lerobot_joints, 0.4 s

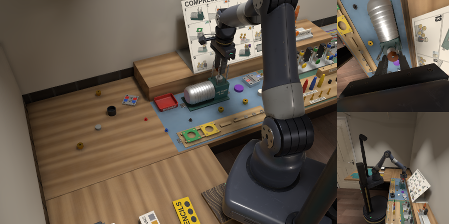R joints 49 42 81 0 57 -101, 379 -367 147, 1 0 -100, 78 -63 0, 30. Torso joints 581. Base. Camera 79 685 964, 32 -63 -71, -89 -46 1
{"j1.pos": 49.2, "j2.pos": 41.5, "j3.pos": 81.3, "j4.pos": 0.4, "j5.pos": 56.9, "j6.pos": -100.5, "grip.pos": 28, "t1.pos": 580.5, "forward.pos": 0.0, "left.pos": 0.0, "turn_left.pos": 0.0}

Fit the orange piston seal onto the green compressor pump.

{"j1.pos": 49.1, "j2.pos": 42.2, "j3.pos": 81.8, "j4.pos": 0.4, "j5.pos": 55.6, "j6.pos": -100.5, "grip.pos": 23, "t1.pos": 580.5, "forward.pos": -0.1, "left.pos": -0.1, "turn_left.pos": 0.0}
